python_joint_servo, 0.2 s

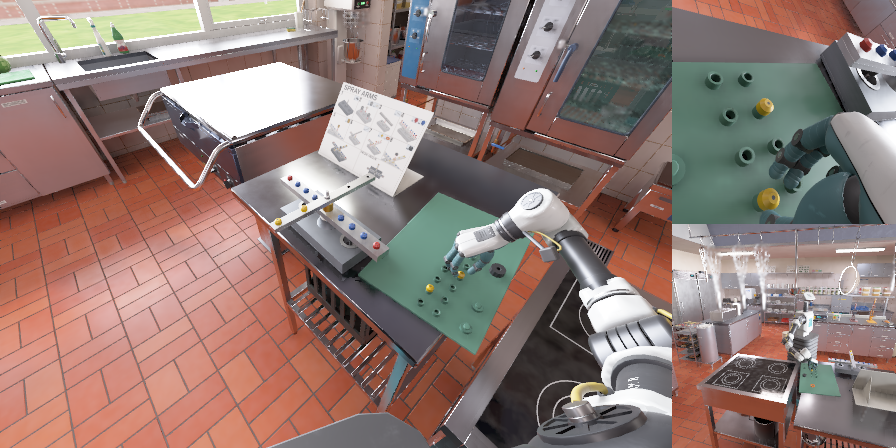R joints 13 58 60 -88 90 83, 387 -469 44, 0 0 -100, 33 94 0, 25, tips 15 27 124, 24 67 125, 6 67 125, -10 40 66, -22 39 59. Torso joints 435. Base. Head -17 44. Camera 70 -31 622, 69 -21 -69, -29 -96 0
arm.servo_j([0.235, 1.004, 1.043, -1.535, 1.577, 1.448])
arm.gripper.move(0.025)
arm.move_thumb(0.015, 0.027, 0.124)
arm.move_index(0.024, 0.067, 0.125)
arm.move_middle(0.006, 0.067, 0.125)
arm.move_ring(-0.010, 0.040, 0.066)
arm.move_little(-0.022, 0.039, 0.059)
torso.move(0.435)
base.move(0.000, 0.000, 0.000)
head.move(-0.299, 0.759)

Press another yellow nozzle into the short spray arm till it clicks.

arm.servo_j([0.239, 0.986, 1.020, -1.554, 1.570, 1.426])
arm.gripper.move(0.016)
arm.move_thumb(0.015, 0.032, 0.124)
arm.move_index(0.024, 0.062, 0.125)
arm.move_middle(0.006, 0.062, 0.125)
arm.move_little(-0.021, 0.039, 0.059)
head.move(-0.298, 0.758)
